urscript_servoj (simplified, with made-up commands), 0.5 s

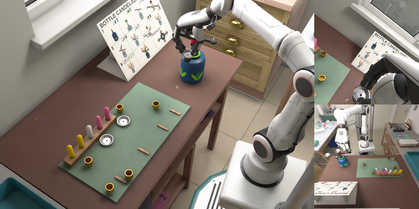R joints 40 -14 104 2 70 -55, 472 -228 1036, -1 3 -100, 98 -17 -2, 29, tips 22 42 176, 33 89 177, 9 94 178, -14 60 80, -31 60 72. Torso joints 321. Camera 188 834 1934, 24 -62 -75, -93 -37 1
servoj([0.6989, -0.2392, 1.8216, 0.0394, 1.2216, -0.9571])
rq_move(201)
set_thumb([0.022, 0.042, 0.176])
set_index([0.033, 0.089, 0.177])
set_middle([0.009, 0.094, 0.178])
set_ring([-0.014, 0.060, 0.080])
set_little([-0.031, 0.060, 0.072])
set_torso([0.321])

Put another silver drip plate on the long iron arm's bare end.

servoj([0.6989, -0.2435, 1.8564, 0.0581, 1.1862, -0.9589])
rq_move(230)
set_thumb([0.022, 0.053, 0.174])
set_index([0.032, 0.086, 0.177])
set_middle([0.009, 0.087, 0.176])
set_ring([-0.015, 0.061, 0.079])
set_little([-0.030, 0.059, 0.072])
